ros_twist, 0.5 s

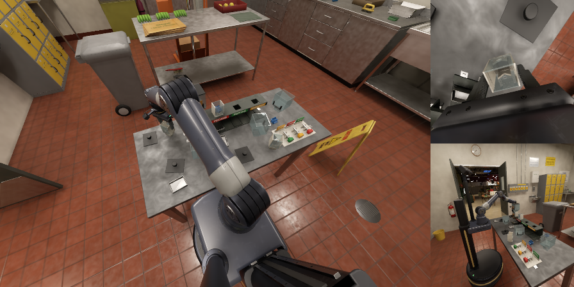R 653 164 87, 1 0 -100, 76 64 1, 67. Base. Head -24 56. Camera 7 126 751, 51 -22 -83, -40 -92 0

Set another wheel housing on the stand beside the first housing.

twist: {linear: {x: 0.001, y: 0.000, z: -0.002}, angular: {x: 0.00, y: 0.00, z: 0.00}}
gripper: {position: 0.055}
cmd_vel: {linear: {x: 0.000, y: 0.000}, angular: {z: 0.000}}
head: {pan: 0.00, tilt: 0.00}
